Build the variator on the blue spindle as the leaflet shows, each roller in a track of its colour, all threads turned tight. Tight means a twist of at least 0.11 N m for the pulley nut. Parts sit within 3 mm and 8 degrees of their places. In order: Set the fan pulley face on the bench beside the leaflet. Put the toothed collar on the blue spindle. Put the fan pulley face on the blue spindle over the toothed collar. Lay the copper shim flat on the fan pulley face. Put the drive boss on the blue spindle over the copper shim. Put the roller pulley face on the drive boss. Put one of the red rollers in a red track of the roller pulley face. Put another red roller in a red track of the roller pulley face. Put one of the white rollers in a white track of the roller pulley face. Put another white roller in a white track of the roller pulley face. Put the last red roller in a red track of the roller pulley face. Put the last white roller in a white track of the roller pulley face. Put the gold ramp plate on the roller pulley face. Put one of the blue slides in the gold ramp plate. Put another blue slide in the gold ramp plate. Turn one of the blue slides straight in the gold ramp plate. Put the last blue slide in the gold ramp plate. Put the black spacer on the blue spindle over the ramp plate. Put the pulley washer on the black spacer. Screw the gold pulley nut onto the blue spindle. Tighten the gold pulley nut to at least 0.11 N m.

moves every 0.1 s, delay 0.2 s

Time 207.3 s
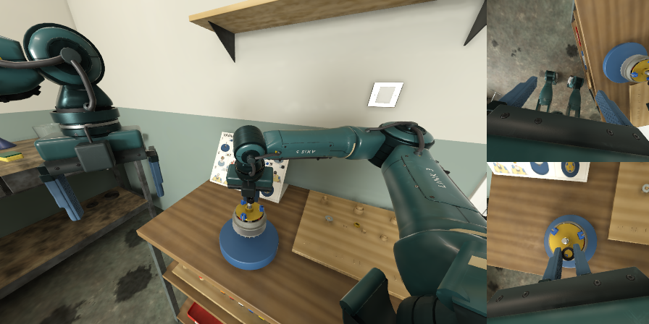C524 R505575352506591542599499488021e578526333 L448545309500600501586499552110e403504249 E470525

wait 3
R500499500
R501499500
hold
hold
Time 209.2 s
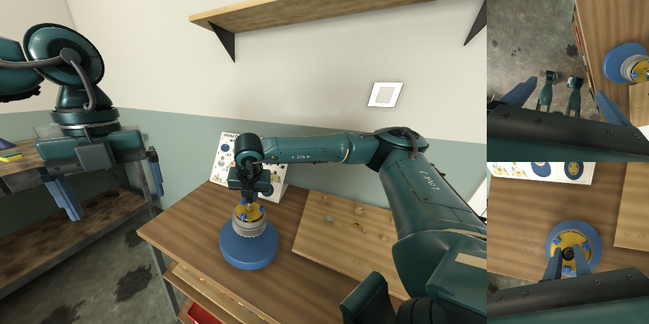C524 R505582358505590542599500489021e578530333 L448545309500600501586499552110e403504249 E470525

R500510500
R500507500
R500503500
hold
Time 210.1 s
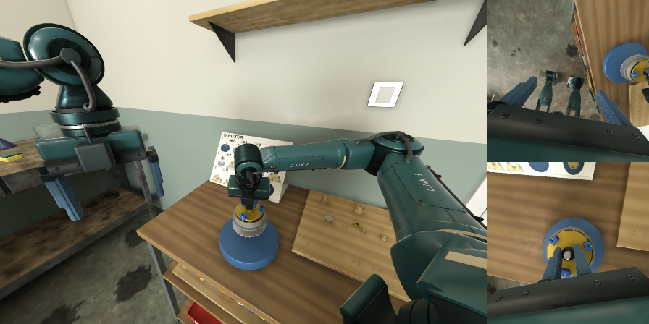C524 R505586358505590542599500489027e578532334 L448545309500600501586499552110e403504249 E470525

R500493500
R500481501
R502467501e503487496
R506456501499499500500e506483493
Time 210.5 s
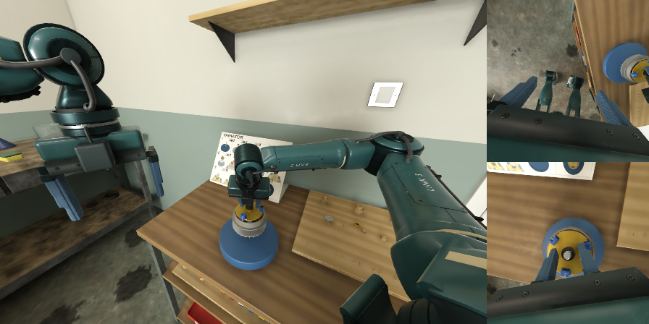C524 R505585358505590542599500489037e578531334 L448545309500600501586499552110e403504249 E470525

R517465504498497500500
R532491508497494501500
R543515511496492501500
R547525511496492501500
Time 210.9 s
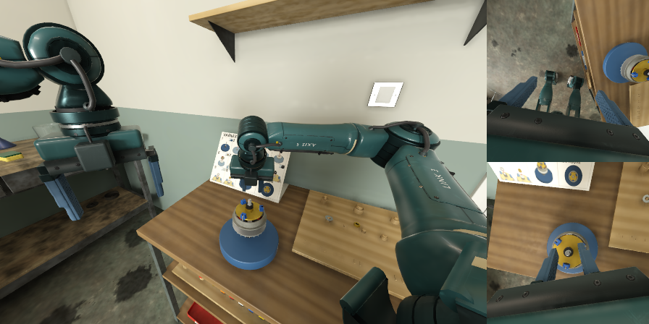C524 R508570359504591542600500491037e582526331 L448545309500600501586499552110e404504249 E470525

R546527510496492500500
R545527510496492500500
R545527511496493500500
R545527512497493500500
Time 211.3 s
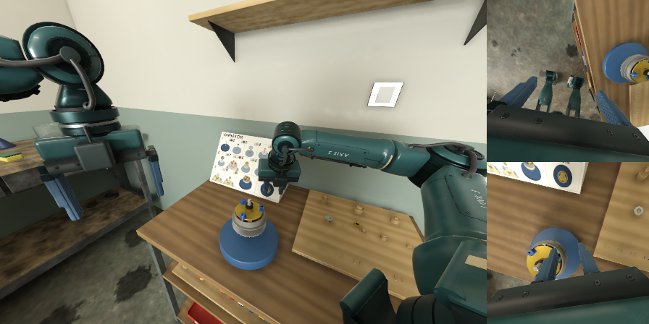C524 R527578364499593536600500502037e599536322 L448545309500600501586499552110e403504249 E470525

R546527511497492500500
R546527511497492499500
R546526511496492499500
R545526511496493499500
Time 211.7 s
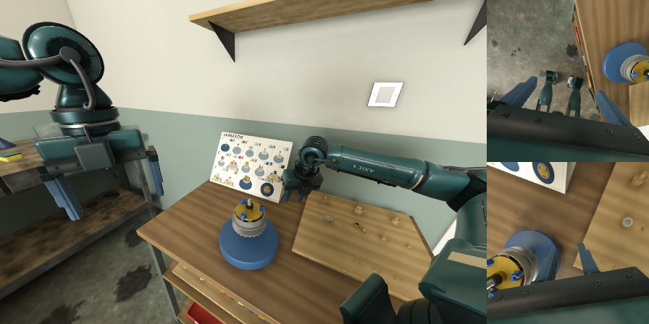C524 R546590369496595530599500513037e611543310 L448545309500600501586499552110e403504249 E470525

R546527511497493499500
R546527511497492499500
R546526512497492499500
R545525511497493499500e501504496
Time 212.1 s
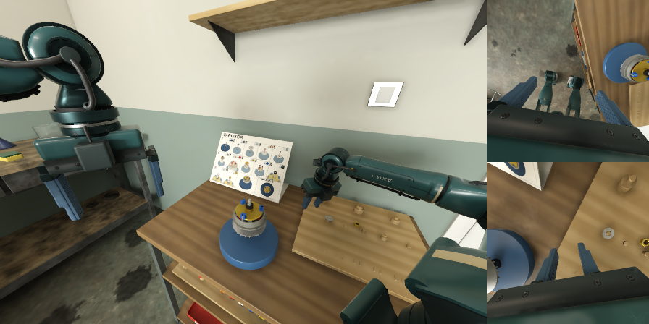C524 R567602374494597523597500525037e617547301 L448545309500600501586499552110e403504249 E470525

R539524509497494498500e500503499
R527519507498495499500e498502501
R515513504
hold
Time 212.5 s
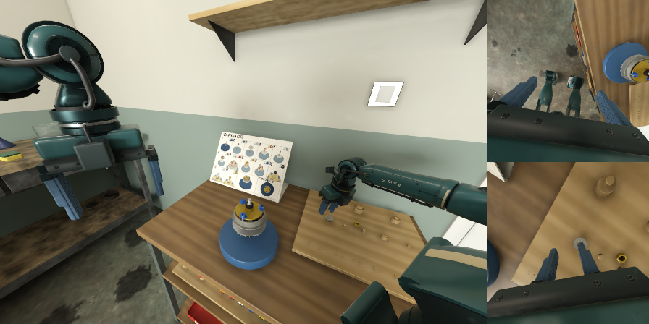C524 R583611378493598517594500533037e617547300 L448545309500600501586499552110e403504249 E470525

hold
hold
R500500500
R500501500
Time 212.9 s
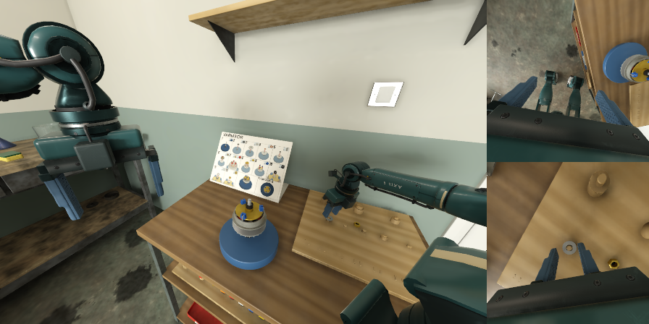C524 R587615379493598516593500536037e617548300 L448545309500600501586499552110e403504249 E470525

R501506500500500499500
R502511501
R502513501
R501511500
R500507500
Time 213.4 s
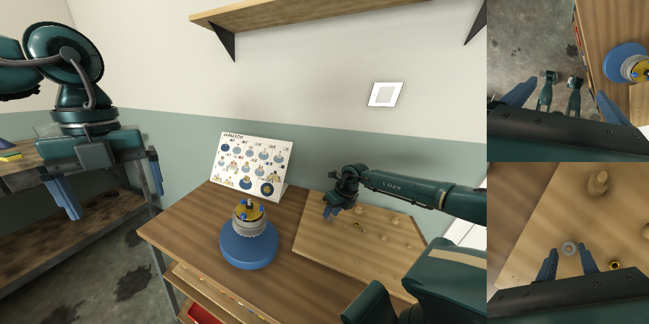C524 R587617379494598516593500536037e617547301 L448545309500600501586499552110e403504249 E470525

hold
hold
hold
R500500499500500500480
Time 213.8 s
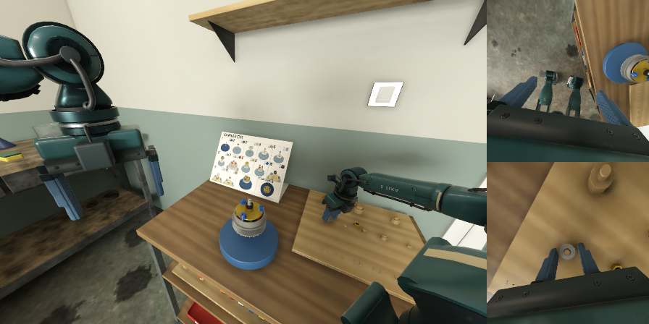C524 R587620379494598516593500536037e616547302 L448545309500600501586499552110e403504249 E470525

hold
R500500500
hold
hold
hold
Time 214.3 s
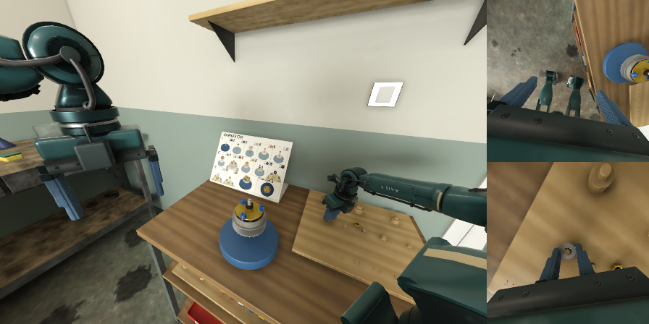C524 R587620379494598516593500536028e616547302 L448545309500600501586499552110e403504249 E470525

R500496500
R499491500
R493484498
R481478494
R469475490
